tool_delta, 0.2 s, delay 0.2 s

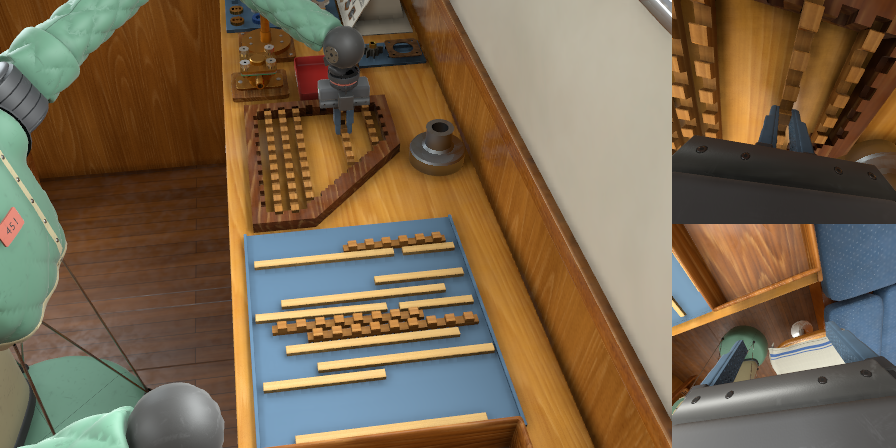R -146 797 329, 0 100 0, 2 0 -100, 110. L 18 992 1330, 0 100 -2, 99 0 13, 15. Base. Camera 1871, 0 70 71, 100 0 0

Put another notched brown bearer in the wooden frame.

R500500500 L500500510500502500485
